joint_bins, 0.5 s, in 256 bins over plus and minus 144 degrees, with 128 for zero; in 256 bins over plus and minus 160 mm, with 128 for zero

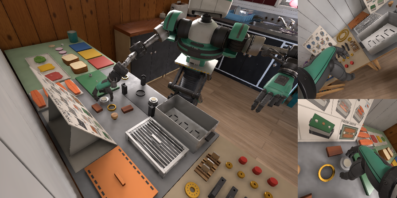R joints 63 27 -45 66 14 -93 79, 657 -311 28, 0 1 -100, 50 -87 -1, 65, tips 15 7 125, 23 87 125, 6 86 125, -10 40 66, -21 39 60. L joints 87 91 -62 110 93 -69 4, 476 397 235, 0 1 -100, -97 26 0, 64, tips 15 -7 125, 24 -86 126, 6 -86 125, -10 -40 66, -22 -39 59. Torso joints 229. Base. Camera 1133 233 638, -67 -36 -65, -52 85 7

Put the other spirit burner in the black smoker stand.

128 128 128 128 128 128 128 145 128 132 128 128 124 128 128 124 128 128 128 128 128 128 128 128 128 128 128 128 128 128 172 128 128 128 128 128 128 128 128 128 128 128 128 128 128 128 128 128 128 128
